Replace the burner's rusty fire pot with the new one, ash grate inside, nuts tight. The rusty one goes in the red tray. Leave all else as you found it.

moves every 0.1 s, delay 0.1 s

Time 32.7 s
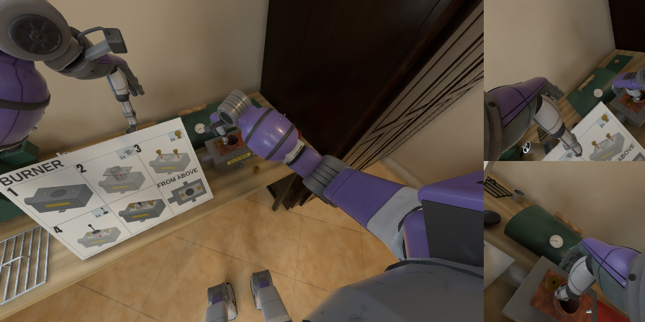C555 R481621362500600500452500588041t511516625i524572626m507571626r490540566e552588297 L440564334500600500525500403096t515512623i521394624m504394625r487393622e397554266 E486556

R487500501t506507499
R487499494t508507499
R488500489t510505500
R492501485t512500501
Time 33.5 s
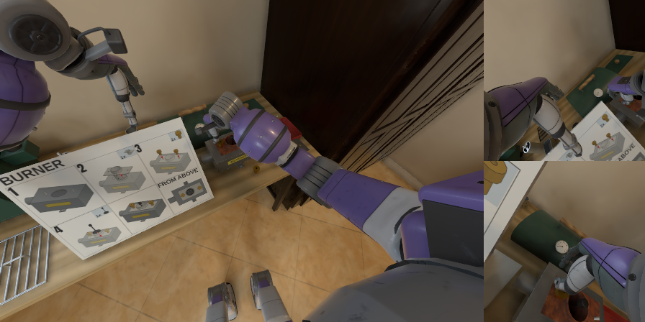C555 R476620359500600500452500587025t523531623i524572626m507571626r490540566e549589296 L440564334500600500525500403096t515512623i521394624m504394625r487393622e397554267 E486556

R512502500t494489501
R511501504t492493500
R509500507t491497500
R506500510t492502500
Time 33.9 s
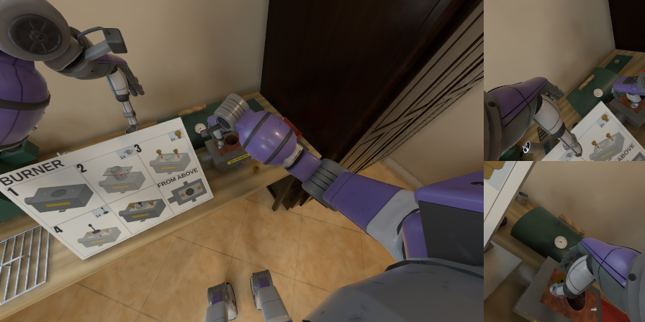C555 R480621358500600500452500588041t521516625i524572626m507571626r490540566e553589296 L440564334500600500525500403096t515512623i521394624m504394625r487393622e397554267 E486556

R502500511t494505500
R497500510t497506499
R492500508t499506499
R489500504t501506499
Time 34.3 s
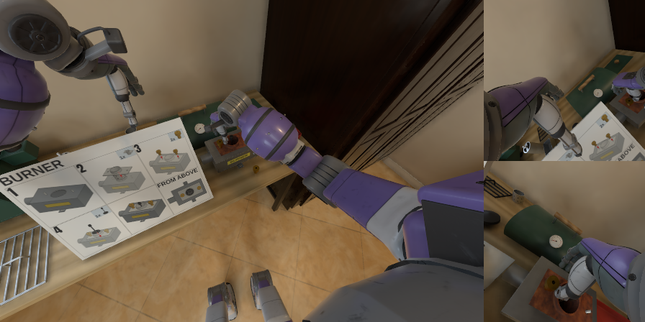C555 R481621362500600500452500588039t511517625i524572626m507571626r490540566e552588297 L440564334500600500525500403096t515512623i521394624m504394625r487393622e397554266 E486556

R487500500t504506500
R487500495t506506500
R489500490t510505501
R493500485t512501501
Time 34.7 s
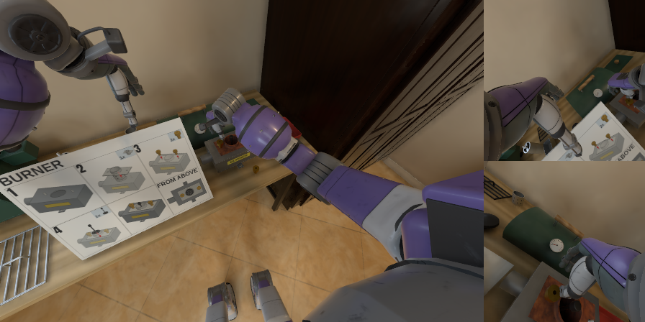C555 R477621364500600500452500588032t506525623i524572626m507571626r490540566e548587298 L440564334500600500525500403096t515512623i521394624m504394625r487393622e397554266 E486556

R498501484t512495502
R505503486t510489502
R510503491t505485503
R513503496t499484502
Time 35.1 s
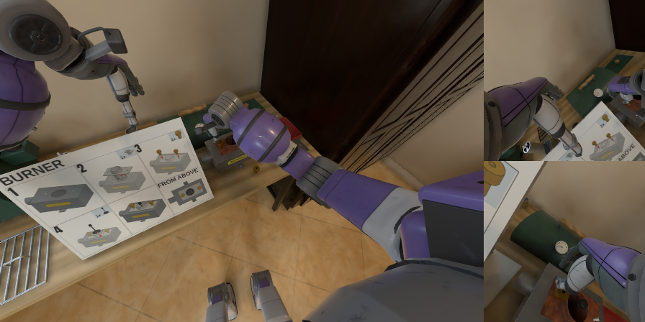C555 R476620359500600500451500587023t521533623i524572626m507571626r490540566e549589296 L440564334500600500525500403096t515512623i521394624m504394625r487393622e397554266 E486556

R513502500t495486502
R511502504t493490501e510498501
R509500507t491496500
R506500509t492501500
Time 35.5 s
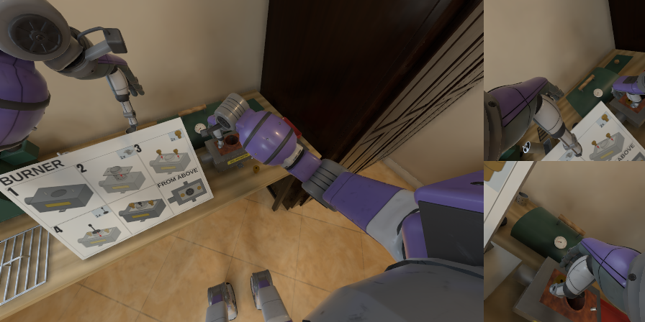C555 R480621358500600500452500588041t521515625i524572626m507571626r490540566e553589296 L440564334500600500525500403096t515512623i521394624m504394625r487393622e397554267 E486556

R502500510t494504499
R497500510t496506499
R492500509t498506499
R489500505t501507500
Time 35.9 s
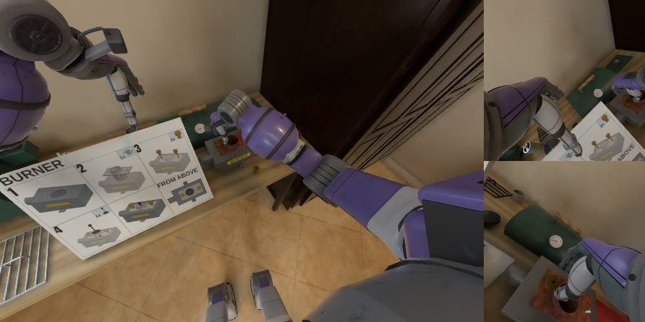C555 R481621362500600500452500588041t512516624i524572626m507571626r490540566e552588298 L440564334500600500525500403096t515512623i521394624m504394625r487393622e397554266 E486556

R488500500t504506500
R487500494t506507500
R489500490t509505500
R493500486t512501501
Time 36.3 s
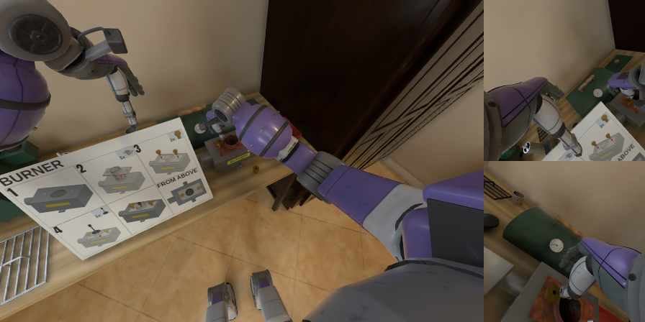C555 R477620364500600500452500588032t506524623i524572626m507571626r490540566e548587298 L440564334500600500525500403096t515512623i521394624m504394625r487393622e397554266 E486556

R498501484t513495502
R504503485t511489503
R510504490t506485503
R513502496t500484503
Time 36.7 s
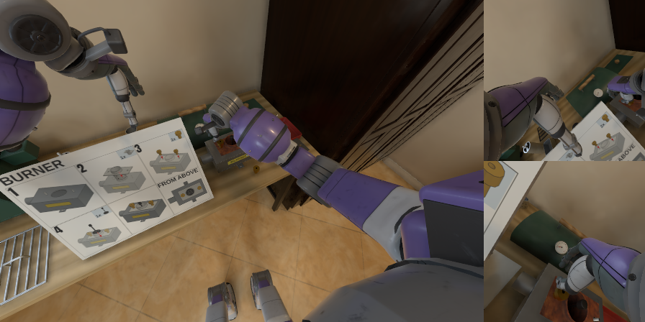C555 R476620359500600500451499587023t521534622i524572626m507571626r490540566e550588297 L440564334500600500525500403096t515512623i521394624m504394625r487393622e397554266 E486556

R513502500t496486502
R511502504t493490501
R509501506t492496500
R505500505t492501500
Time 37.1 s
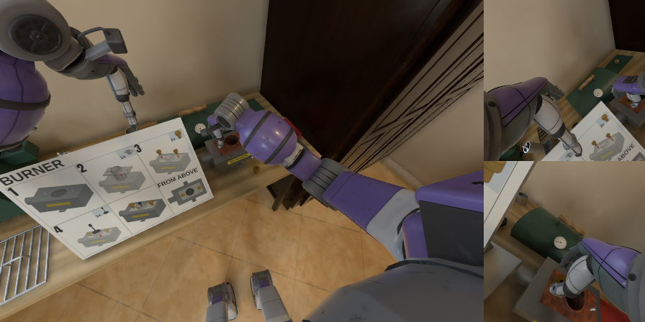C555 R480620358500600500452500588041t522515625i524572626m507571626r490540566e553589296 L440564334500600500525500403096t515512623i521394624m504394625r487393622e397554267 E486556

Rt494504499
Rt496506499
Rt498506499
Rt499506499
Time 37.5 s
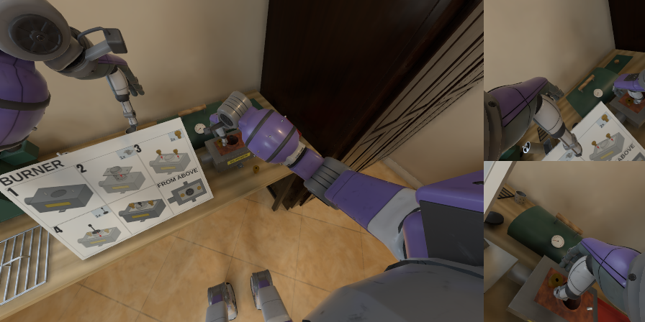C555 R481620360500600500452500588039t513517625i524572626m507571626r490540566e553589296 L440564334500600500525500403096t515512623i521394624m504394625r487393622e397554266 E486556

hold
Rt501506500
R500500500t502506500
Rt503506500
Rt503507499
Rt503507499
R499500501t503507499
R499500505t504507499
R498501509
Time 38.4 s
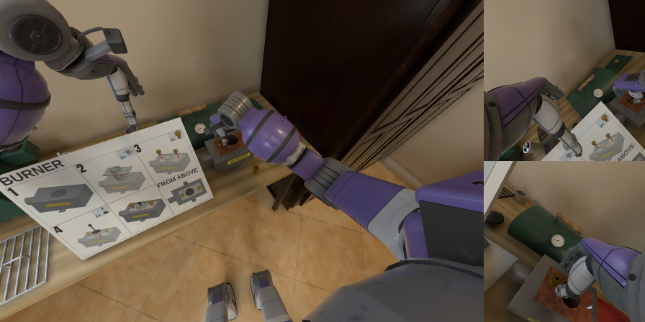C555 R482620360500600500452500588036t513521624i524572626m507571626r490540566e553589296 L440564334500600500525500403096t515512623i521394624m504394625r487393622e397554267 E486556

R495501511t504508499
R491500509
R488499505t505508499
R486499500t506506499
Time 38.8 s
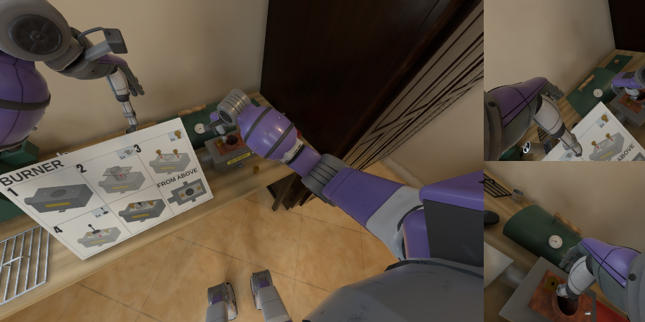C555 R481621363500600500452500588034t512523624i524572626m507571626r490540566e551587298 L440564334500600500525500403096t515512623i521394624m504394625r487393622e397554266 E486556

R486500494t507503500
R489501489t507498501
R495502487t506494502
R500502486t504490502
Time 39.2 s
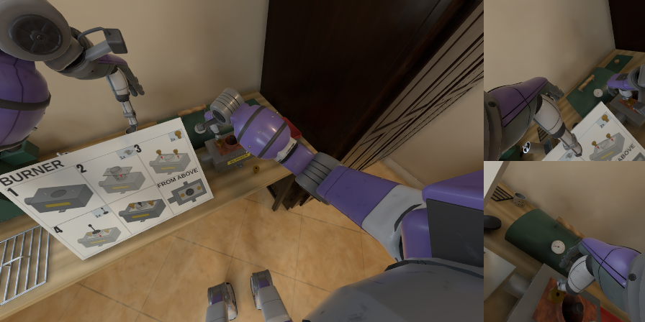C555 R476620362500600500452500588023t516533622i524572626m507571626r490540566e548587298 L440564334500600500525500403096t515512623i521394624m504394625r487393622e397554266 E486556

R506502488t502488502
R510502492t498486502
R512502497t495486502
R512502501t492488502
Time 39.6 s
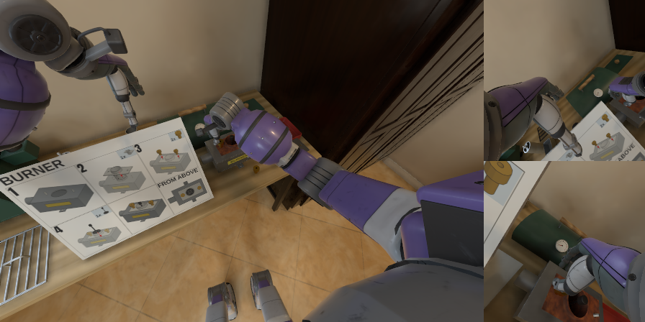C555 R477620358500600500452500588029t523527624i524572626m507571626r490540566e550589296 L440564334500600500525500403096t515512623i521394624m504394625r487393622e397554267 E486556

R511501505t491493501
R509500508t491499500
R505500509t495502499
R501500509t498505499
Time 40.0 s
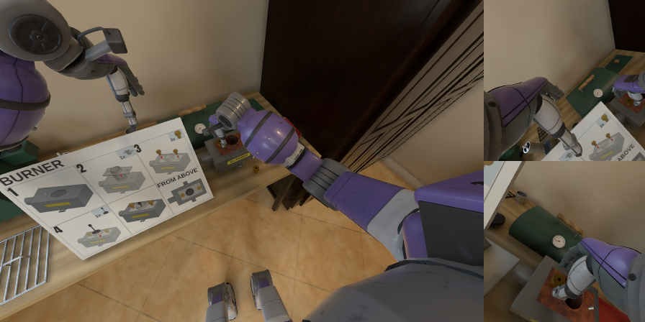C555 R481620359500600500452500588042t515515625i524572626m507571626r490540566e553589296 L440564334500600500525500403096t515512623i521394624m504394625r487393622e397554266 E486556

R500500506t501506500
Rt503506500
Rt504506500
Rt504505499
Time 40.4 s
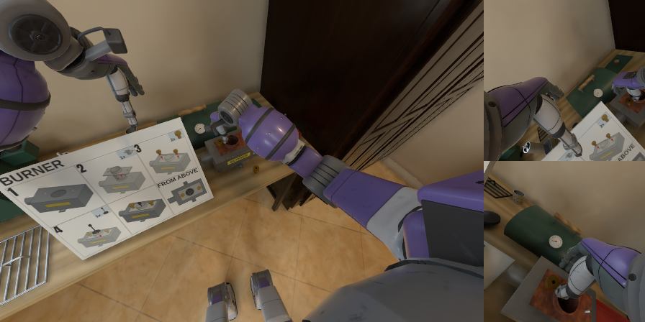C555 R482620362500600500452500588037t512519625i524572626m507571626r490540566e553588297 L440564334500600500525500403096t515512623i521394624m504394625r487393622e397554266 E486556

Rt504505499
Rt504505499
hold
Rt505504500
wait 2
R495500503
R491500506t505503500
R487500505t506503499
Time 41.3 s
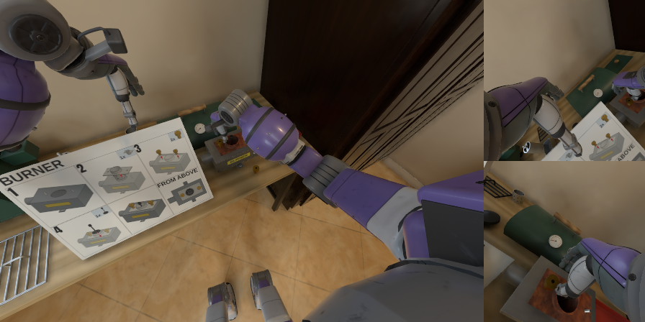C555 R482620363500600500452500588034t514522624i524572626m507571626r490540566e552588297 L440564334500600500525500403096t515512623i521394624m504394625r487393622e397554267 E486556

R485500500t507504499
R485500493
R488500488t509499501
R495502486t508494502
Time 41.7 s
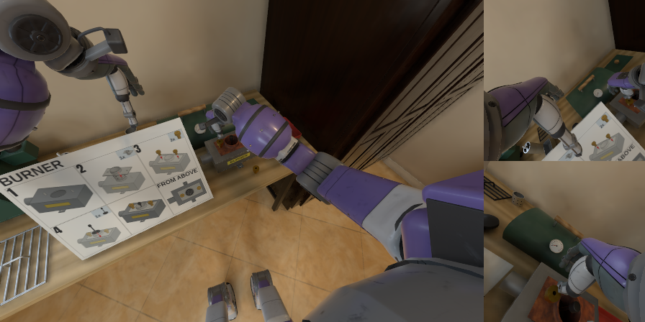C556 R477620363500600500451500587026t513530622i524572626m507571626r490540566e548587298 L440564334500600500525500403096t515512623i521394624m504394625r487393622e397554266 E486556

R501503486t505490502e507504496
R506503489t501488502
R510502493t497488502
R512501497t494489502
